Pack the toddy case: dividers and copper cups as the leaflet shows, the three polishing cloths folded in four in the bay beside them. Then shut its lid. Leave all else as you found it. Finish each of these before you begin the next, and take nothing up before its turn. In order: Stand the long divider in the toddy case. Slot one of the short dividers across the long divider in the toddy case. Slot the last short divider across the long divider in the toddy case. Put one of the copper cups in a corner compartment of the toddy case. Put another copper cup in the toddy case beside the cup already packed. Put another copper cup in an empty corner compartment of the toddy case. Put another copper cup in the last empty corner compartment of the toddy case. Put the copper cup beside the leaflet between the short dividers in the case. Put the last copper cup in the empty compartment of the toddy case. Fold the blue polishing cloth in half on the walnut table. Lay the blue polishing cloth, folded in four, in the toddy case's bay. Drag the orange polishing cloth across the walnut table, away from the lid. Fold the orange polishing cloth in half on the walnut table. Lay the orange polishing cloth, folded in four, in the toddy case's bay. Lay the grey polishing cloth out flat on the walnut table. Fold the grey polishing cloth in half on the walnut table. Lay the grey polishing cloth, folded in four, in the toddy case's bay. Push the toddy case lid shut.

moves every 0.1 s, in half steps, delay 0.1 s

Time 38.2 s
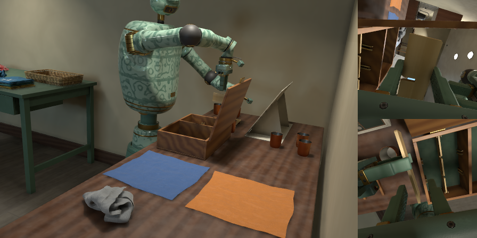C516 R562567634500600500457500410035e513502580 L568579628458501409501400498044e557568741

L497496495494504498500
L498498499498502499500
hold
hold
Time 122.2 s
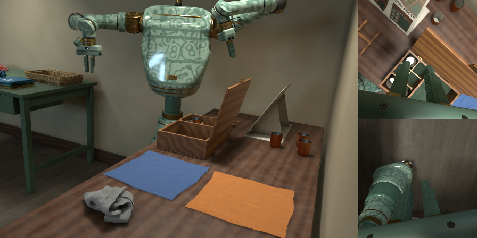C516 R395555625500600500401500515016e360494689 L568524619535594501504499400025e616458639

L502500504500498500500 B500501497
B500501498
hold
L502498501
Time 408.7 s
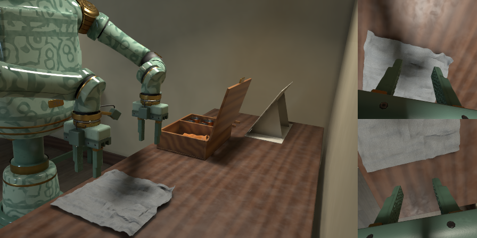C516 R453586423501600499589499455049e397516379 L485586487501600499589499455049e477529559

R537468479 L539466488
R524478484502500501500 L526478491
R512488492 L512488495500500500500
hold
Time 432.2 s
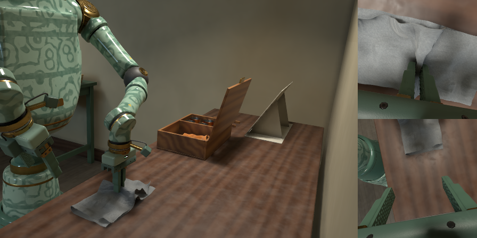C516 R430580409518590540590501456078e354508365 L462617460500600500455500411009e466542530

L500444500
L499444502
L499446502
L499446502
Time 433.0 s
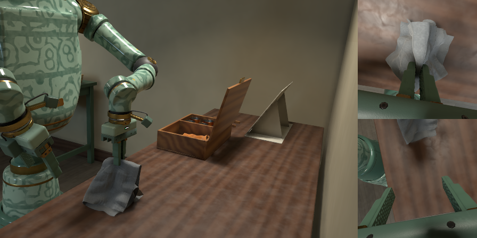C516 R430580409518590540590502456078e354508365 L463595460500600500455500411009e474532532

L500446500
L500452500
L497460500
L499470502
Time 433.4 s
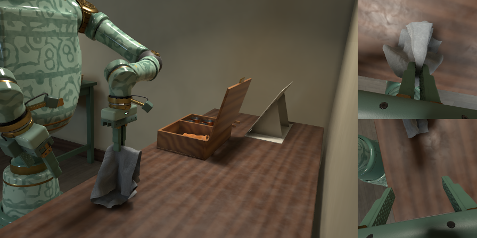C516 R430580409518590540590502456078e354508365 L463584460501600500455500411009e477526531

L500480500
L500490500
hold
L499498502
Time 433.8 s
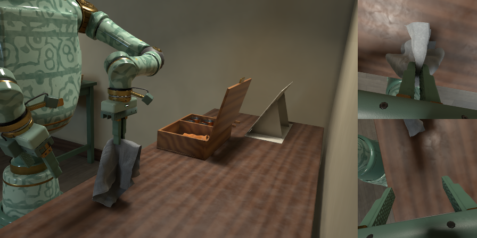C516 R430580409518590540590502456078e354508365 L463581460500600500455500411009e478524531

hold
hold
L500500500
hold
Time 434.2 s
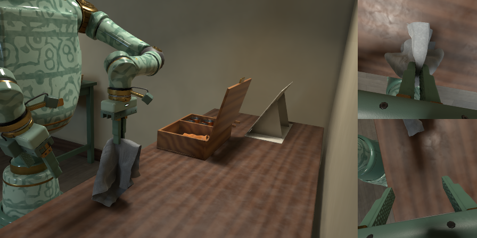C516 R430580409518590540590502456078e354508365 L462581460500600500455500411009e478524531

hold
hold
hold
hold
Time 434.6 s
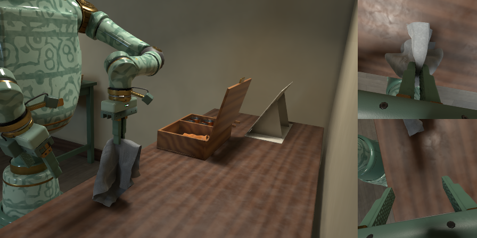C516 R430580409518590540590502456078e354508365 L463581460500600500455500411009e478524531

hold
L496490505
L491480508
L486470514
L481462516
L476454519
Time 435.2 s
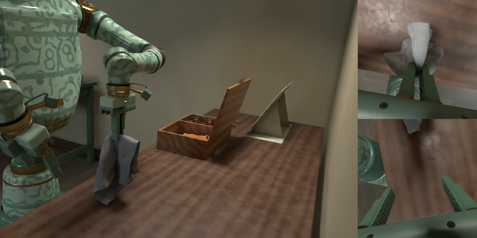C516 R430580409518590540590502456078e354508365 L460576462500600499455500411009e480521532

L475450520
L473450522
L471452525
L467454527
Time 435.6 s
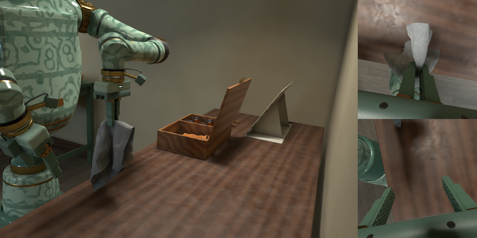C516 R430580409518590540590502456078e354508365 L455566466501600499455500411009e483513534

L465458528
L464460530e507472504
L463464531
L463468531
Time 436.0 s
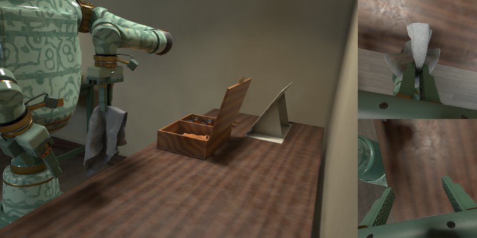C516 R430580409518590540590502456078e354508365 L448557472501600499455500411009e485506535

L468474528
L487494518
L508518506
L524536497500500500500
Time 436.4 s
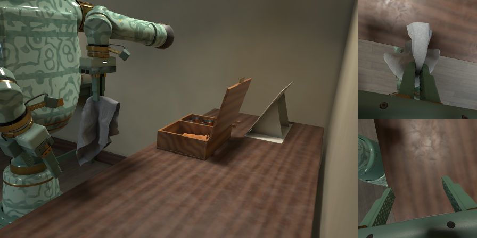C516 R430580409518590540590501456078e354508365 L444554477501600500455500411009e486505536

L535544490498500496500
L539544486497500495500
L540544484496500492500
L541544482495500490500
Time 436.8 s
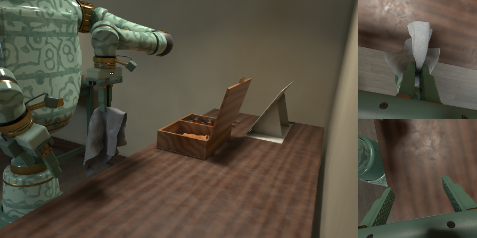C516 R430580409518590540590502456078e354508365 L451563475502600499455500411009e485512539

L542544481493500489500
L541542482495500490500e485542508
L541542482495500490500
L541542482495500490500
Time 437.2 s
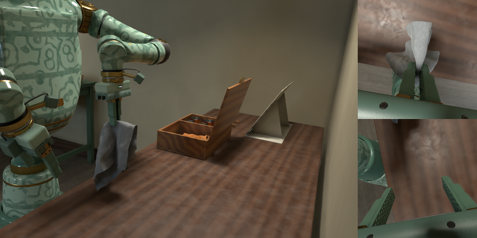C516 R430580409518590540590501456078e354507365 L460573471509600496455500411009e482520540

L542542481495500490500
L541542480495500490500
L540542481493500489500
L541542482493500489500
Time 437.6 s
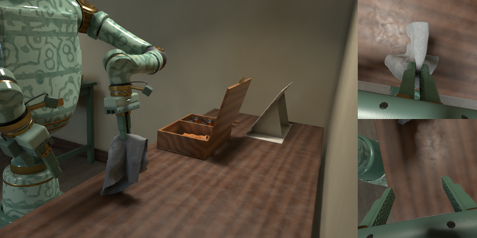C516 R430580409518590540590502456078e354507365 L468582467515599493455501411009e479527541

L541542482494500492500
L540542481494500492500
L541542480495500490500
L541542480495500490500
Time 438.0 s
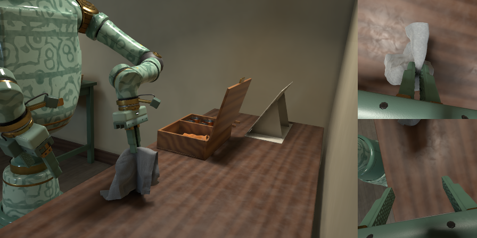C516 R430580409518590540590502456078e354507365 L477591463521597489455500411009e476531540

L541540480495500490500
L540540481493500489500
L540542481493500489500
L540542481495500490500
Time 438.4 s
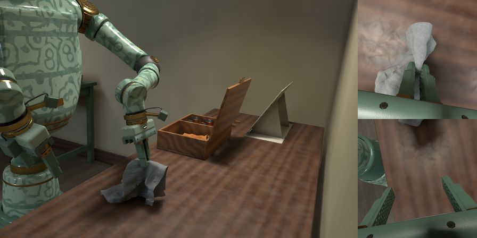C516 R430580409518590540590502456078e354507365 L485600459527595487455500411009e473535537

L540542481494500492500
L540540481494500492500
L540540481495500490500
L541540480495500490500
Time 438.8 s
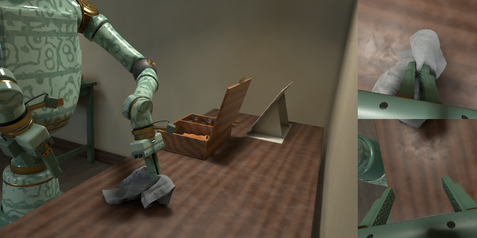C516 R430580409518590540590502456078e354507365 L493609455532593484455500411009e471537533

L541542480493500489500
L541540480493500489500
L541536480495500490500
L538528480494500492500
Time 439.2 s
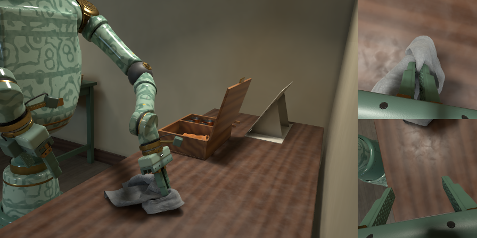C516 R430580409518590540590502456078e354507365 L501617452538591481455500411009e468539528

L534522482495500493500
L526516485497500495500
L518508489497500495500
L508504494
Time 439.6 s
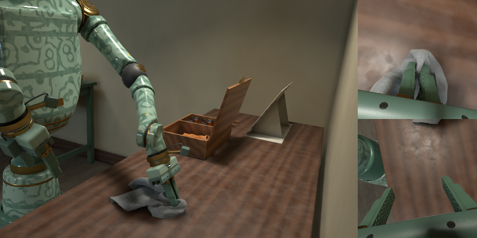C516 R430580409518590540590502456078e354507365 L509623448542588479455500411009e463539519

hold
hold
L500498500
L500498500500500500525
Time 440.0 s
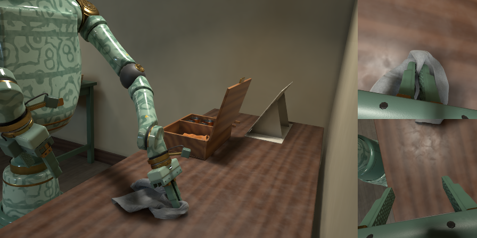C516 R430580409518590540590502456078e354507365 L509623448543587478455500411009e463539519

hold
hold
hold
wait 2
L493486505
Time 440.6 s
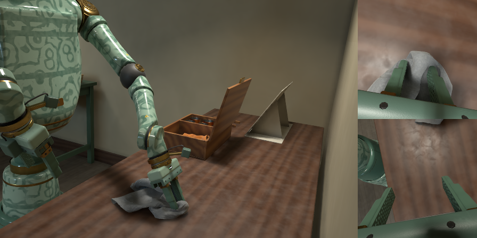C516 R430580409518590540590502456078e354507365 L509623448543587478455500411034e463539519

L485470508500500500505
L477452515
L472442518500498503500
L475444523499490504500
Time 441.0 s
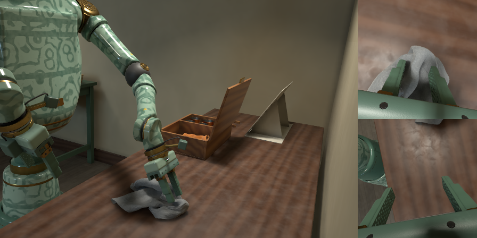C516 R430580409518590540590502456078e354507365 L505614450543587478455500411039e468538528

L481454528498480509500
L486468532497472510500
L491476535498468512503
L493480536497466513500
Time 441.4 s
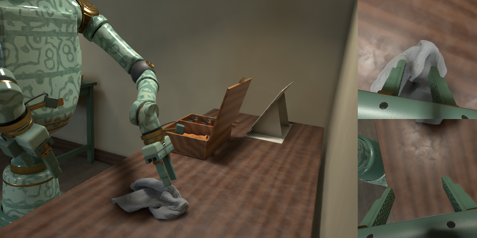C516 R430580409518590540590502456078e354507365 L502607456541590484472496404042e471538535

L494478535497466513500
L494480535495468512500
L494480535495468512500
L493478536497466513500
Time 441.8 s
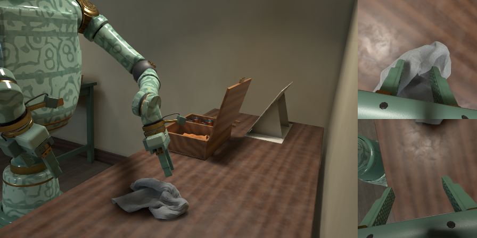C516 R430580409518590540590502456078e354507365 L501602464536593490496491401042e472538540

L493478536498466512503
L494478535498466512500
L493480533497466513500
L493478533497468513500
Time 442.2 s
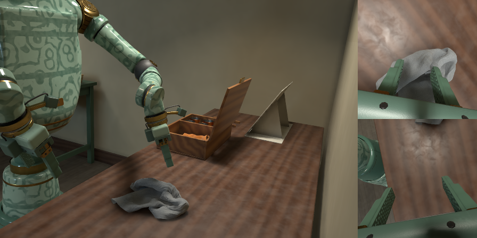C516 R430580409518590540590502456078e354507365 L500598471530595496521489403045e473537544

L493478533497468513500
L494478535495466512500
L493478533495466512503
L493478533498466512500
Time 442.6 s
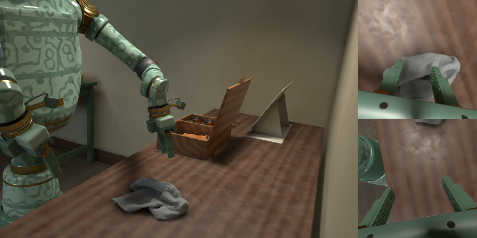C516 R430580409518590540590502456078e354507365 L498593478523597499545489411048e474536550

L493478533498468512500
L493478533497468513500
L493478533497466513500
L493478533497466513500
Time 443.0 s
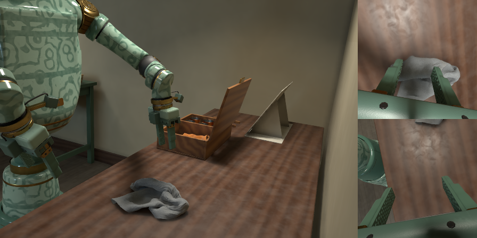C516 R430580409518590540590502456078e354507365 L497589485514599501565492425048e475534555

L493478533495468512500
L493476530495468512500
L493478530497468513500
L494480529498470512500
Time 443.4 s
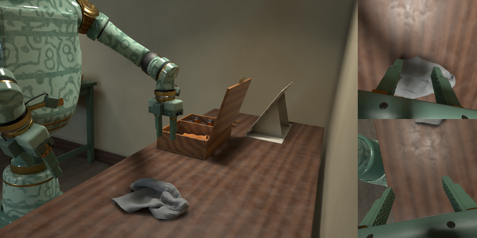C516 R430580409518590540590502456078e354507365 L496584491506600501582496443048e476530561

L495484525498476509503
L496488517498482506500
L497492510499488504500
L498494506500494503500
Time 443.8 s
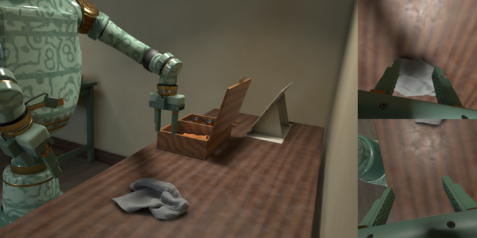C516 R430580409518590540590502456078e354507365 L495582495501600500589499455051e477528565

hold
hold
L500500500
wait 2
R500498500500500500532 L500500500500500500540
L500500500500500500540
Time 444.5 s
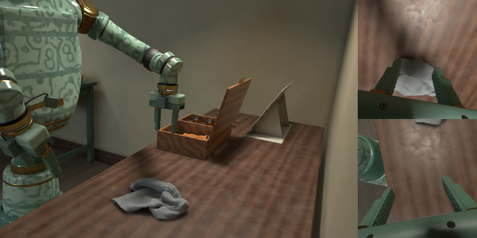C516 R430580409518590540590502456081e354507365 L495581495500600500590500456051e477528565

L500498500500500500540
L499498502500500500526
hold
hold
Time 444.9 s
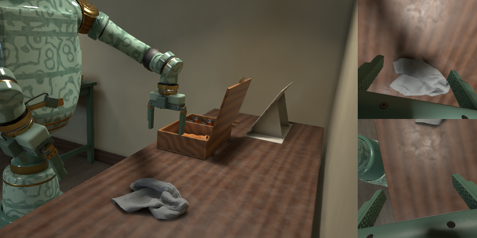C516 R430580409518590540590502456110e354507365 L495581495500600500590500456110e477528565

L500500500
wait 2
R504508508 L496506502496500502500
R510518516 L492516501493500502500
R516528524 L486526504492500504500
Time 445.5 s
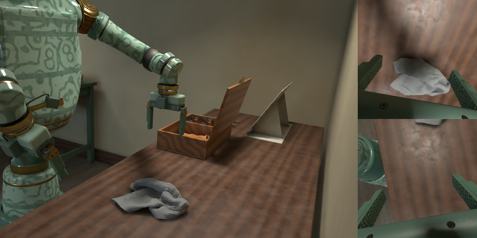C516 R431582410518590540590502456110e356509365 L494583495499600498590500456110e476529567

R522534529 L483534504488500505500
R527542533498500499500 L480540504486500507500
R530546539497500500500 L479544506484500507500
R532546540 L476546506484500507500
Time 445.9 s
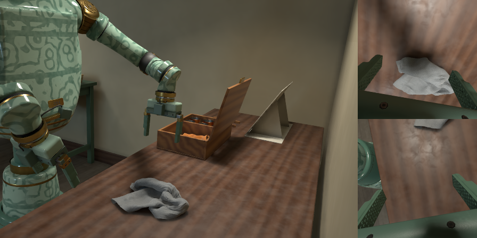C516 R436590417518590539590501456110e364515367 L490591496494599489590500456110e471534571

R530548542497500500500 L476548506484500507500
R529548540 L478546505484500507500
R529548540498500499500 L478546505484500507500
R529548540498500499500 L476546506484500507500
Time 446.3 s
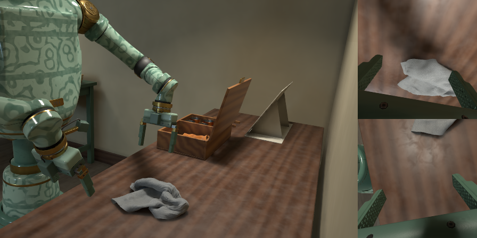C516 R443601426517591538590501456110e373523372 L485601497489597477590500456110e465539577

R530546539497500497500 L476546506484500507500
R527540536 L480540504486500507500
R522534529 L483532504488500505500
R516526521 L487524502490500505500
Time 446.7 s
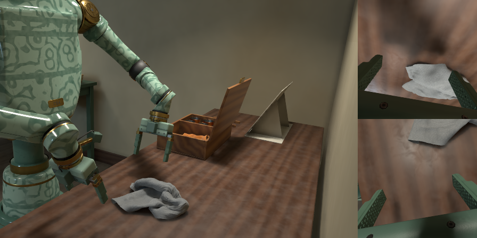C516 R448609433518591537590500456110e381530378 L481609498484593467590500455110e460542580

R511518515 L492516504493500502500
L496508502
hold
hold
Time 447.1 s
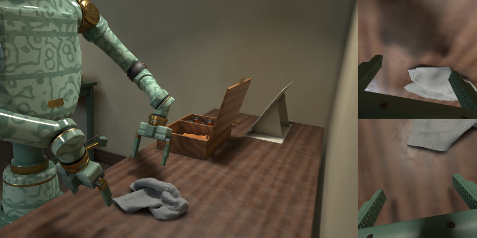C516 R450612435518591537590500456110e383531380 L480612499483592465589499455110e458543581

hold
R500500500499500502500
L498498499500500500496
L497498495503498500500
L495500490506494500488
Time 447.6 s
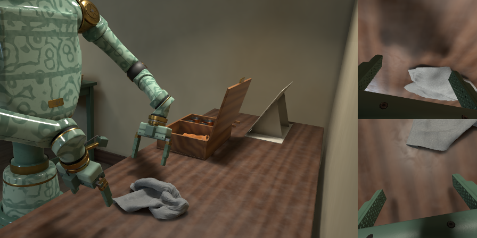C516 R450612435518591537590500456110e383531380 L480612498483592465590500456106e459543581

L492502485508490499500
L490504481510488498490
L490502478513486498500
L487502476513486498490
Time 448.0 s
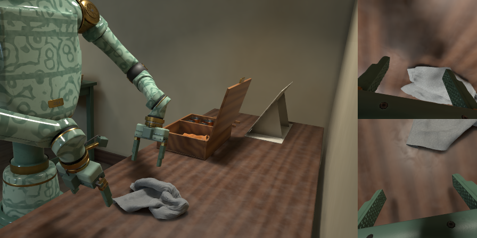C516 R450612435518591537590500456110e383531380 L478612495486594469593501462088e459544578

L485502474515486497500
L485504474515484497490
L487502476515484497500
L487504476514484496489
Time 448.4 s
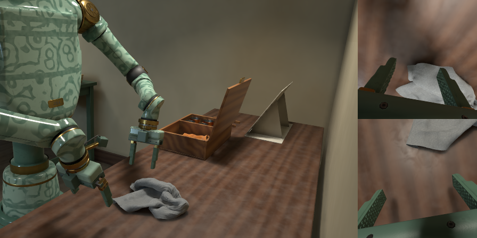C516 R450612435518591537590500456110e383531380 L475613489492598480597502474068e460547569

L485504474514484496500
L485502474515484497490
L485502474515484497500
L487502476515484497491
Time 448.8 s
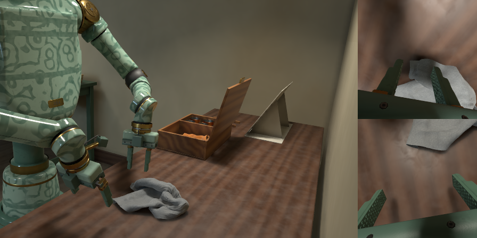C516 R450612435518591537590500456110e383531380 L472614484497599489599502486047e460549560

L485504477514486499500
L487508478513486498496
L489518482510490498500
L493530489507492498500
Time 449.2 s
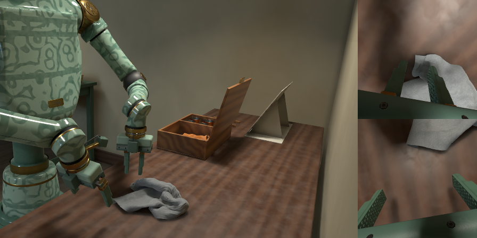C516 R450612435518591537590500456110e383531380 L470616480499600498600501496034e460551551

L497538495
L498540499
L499532502
L499522502
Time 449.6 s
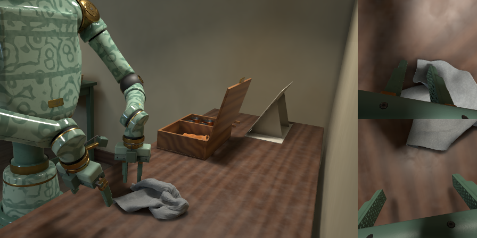C516 R450612435518591537590500456110e383531380 L470624479500600500600500498034e457553549

L500510500
hold
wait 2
L500502500
hold
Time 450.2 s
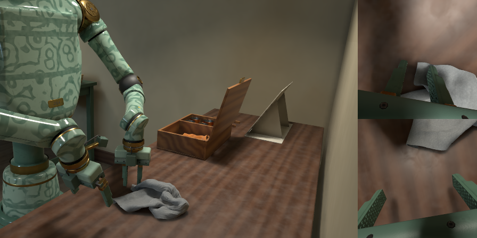C516 R450612435518591537590500456110e383531380 L470625479500600499600500498034e457553548

L497504500
L499506502
L499506502
L500504500
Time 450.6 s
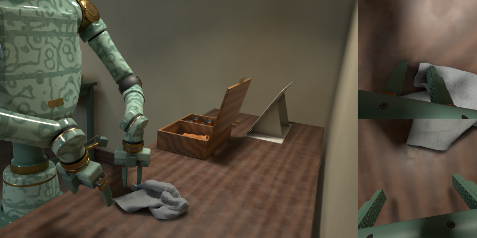C516 R450612435518591537590500456110e383531380 L470626479500600499600500498034e457553548

L500504500
L500506500
hold
L500504500502500501494
hold
